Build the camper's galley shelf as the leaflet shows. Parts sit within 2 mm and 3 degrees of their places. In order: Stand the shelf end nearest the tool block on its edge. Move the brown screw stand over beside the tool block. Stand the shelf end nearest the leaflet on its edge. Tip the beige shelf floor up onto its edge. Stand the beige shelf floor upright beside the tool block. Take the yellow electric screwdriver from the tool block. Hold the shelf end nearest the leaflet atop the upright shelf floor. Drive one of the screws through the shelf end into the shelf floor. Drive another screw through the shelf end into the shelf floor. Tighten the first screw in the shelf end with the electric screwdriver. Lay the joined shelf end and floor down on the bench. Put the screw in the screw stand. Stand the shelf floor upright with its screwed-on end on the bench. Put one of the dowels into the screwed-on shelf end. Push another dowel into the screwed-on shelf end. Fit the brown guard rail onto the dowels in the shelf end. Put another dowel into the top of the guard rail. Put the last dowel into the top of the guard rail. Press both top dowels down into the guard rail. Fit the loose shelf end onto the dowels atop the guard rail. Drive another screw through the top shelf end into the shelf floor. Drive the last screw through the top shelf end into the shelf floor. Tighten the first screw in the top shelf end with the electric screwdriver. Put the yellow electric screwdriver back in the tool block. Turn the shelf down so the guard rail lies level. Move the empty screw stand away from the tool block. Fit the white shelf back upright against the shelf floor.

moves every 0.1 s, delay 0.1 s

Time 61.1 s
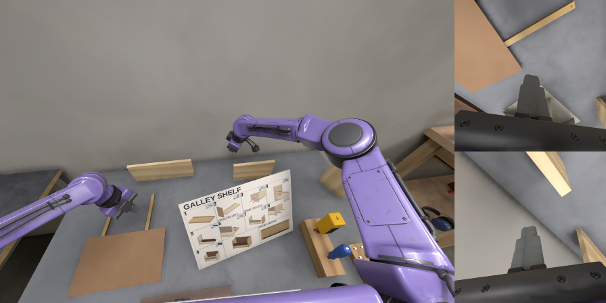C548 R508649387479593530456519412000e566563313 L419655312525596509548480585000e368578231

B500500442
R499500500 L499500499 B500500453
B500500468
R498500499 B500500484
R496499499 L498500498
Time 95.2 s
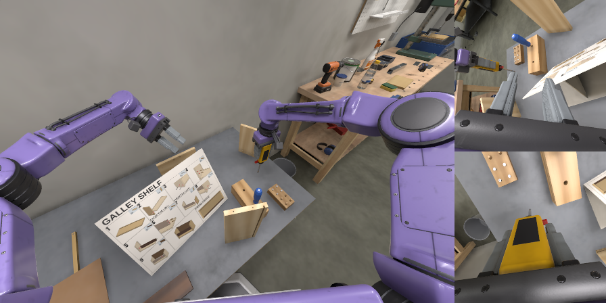C548 R541634366500600500409500458046e582544302 L459609352573563472432572484039e397567287

L480529514520511507500
L480529515519512507500
L480528515519512507500
L480528516519512507500e500510500
L481528516520511507500e497510499
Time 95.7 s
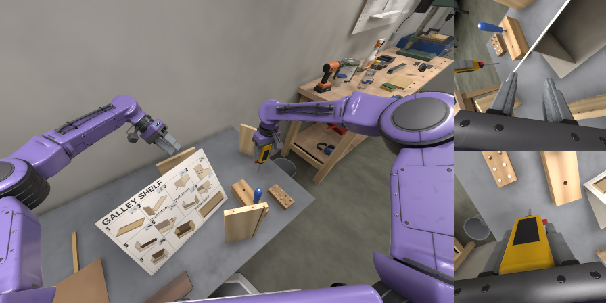C548 R541634366500600500409500458046e583544302 L451621359562576481426565517039e398570288

L480528516520511507500e496511498
L480527516520512507500e496509497
L480527516519512507500e496511497
L480527516519512507500
L481526516520511507500
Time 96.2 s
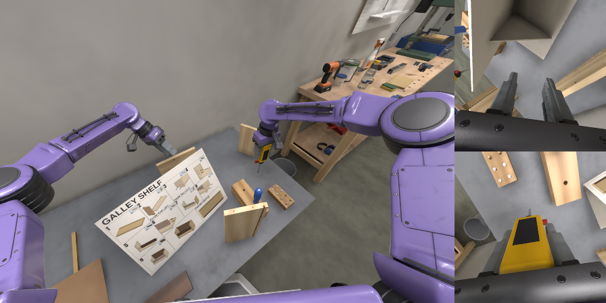C548 R541634366500600500409500458046e583544302 L442633366551586494426548547039e397574288

L480527516520511507500
L481526516520512507500
L481526516520512507500
L481526517520512507500
L481526517520511507500
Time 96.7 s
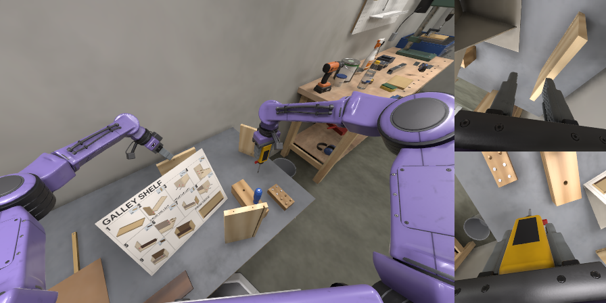C548 R541635366500600500409500458046e582544302 L434645373543590512433523570039e395579286

L482524516518511507500
L487516511513507505500
L493508505
hold
hold
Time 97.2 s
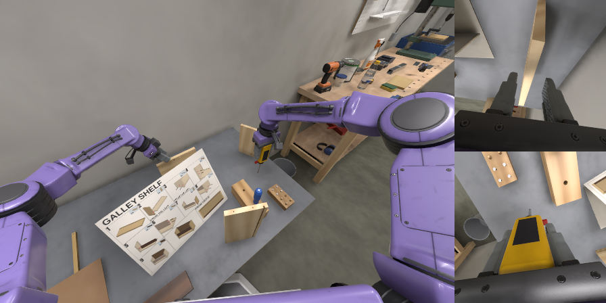C548 R541635366500600500409500458046e583544302 L427654379538588527442500581039e394584284

L500500499500500500500
hold
hold
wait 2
L507513503
L513527507
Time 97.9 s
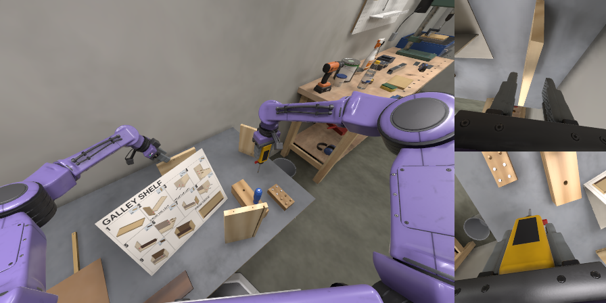C548 R541635366500600500409500458046e582544302 L427654379538588527442500581039e393584284

L518538509500500499500e523523515
L518538510e524525513
L514531508
L510522506
L505511503
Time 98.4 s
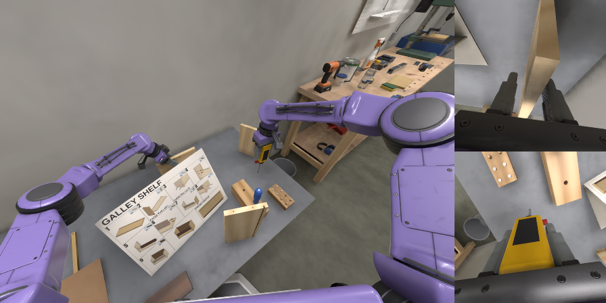C548 R541634365500600500409500458046e582544302 L434668383539588527442501581039e402592289

hold
hold
hold
L500499499500500500461
hold
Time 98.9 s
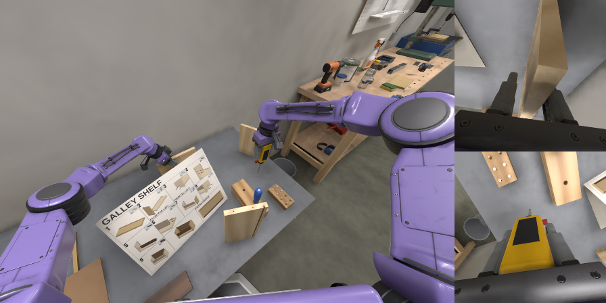C548 R541634366500600500409500458046e582544302 L435670384539588527442501581038e404593290

hold
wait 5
L499499500
hold
hold
hold
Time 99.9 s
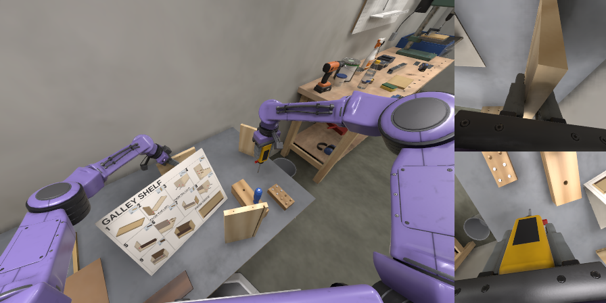C548 R541634366500600500409500458046e582544302 L434670384539588527442501581019e404593290

L500489499
L500480499
L500471500
L500471499
L500478499
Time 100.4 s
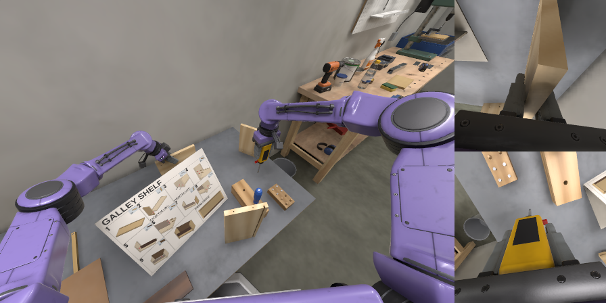C548 R541634366500600500409500458046e583544302 L434664383539588527442501581019e402590289

hold
hold
hold
B499500501
B491500507
